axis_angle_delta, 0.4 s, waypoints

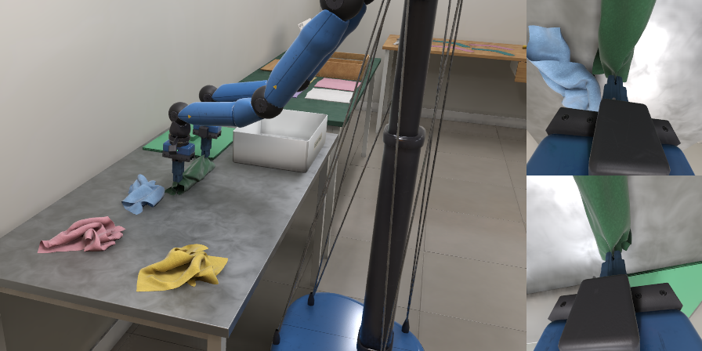R 589 -128 865, 7 0 -100, 100 -1 7, 3. L 590 122 865, 6 0 -100, -100 1 -6, 2. Base. Camera -140 1739 1612, 24 -89 -38, -96 -27 4

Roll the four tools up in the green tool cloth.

right position: -1.7 0.0 -1.2; rotation: 0.01 -1.00 -0.01 3.2; gripper: 0.6
left position: -1.7 0.0 -1.2; rotation: 0.01 -0.99 0.14 3.3; gripper: 0.1
base: 0.0 0.0 0.0
